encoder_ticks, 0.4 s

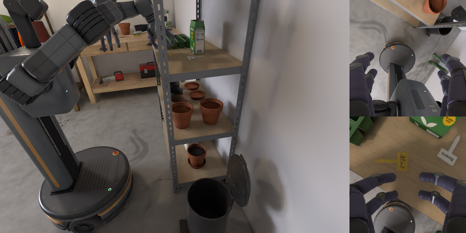R joints 123 4 -98 81 104 -75 135, 663 211 1001, 37 19 -91, 54 -84 4, 45, tips 22 -32 156, 22 32 156, -22 32 156, -22 -32 156. L joints 139 83 -98 125 -52 106 -14, 340 219 1039, 5 -25 -97, 40 -88 25, 151, tips 22 88 176, 22 -88 176, -22 -88 176, -22 88 176. Torso joints 404. Camera 547 -934 1249, 10 83 -55, 98 -16 -6
3443,2091,939,2971,3235,1199,3581,45,22,-32,156,22,32,156,-22,32,156,-22,-32,156,3631,2996,935,3465,1455,3256,1889,151,22,88,176,22,-88,176,-22,-88,176,-22,88,176,404

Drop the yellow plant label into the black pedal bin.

3398,2006,937,2832,3207,1226,3569,45,22,-32,156,22,32,156,-22,32,156,-22,-32,156,3631,2997,935,3466,1456,3255,1890,151,22,88,176,22,-88,176,-22,-88,176,-22,88,176,404
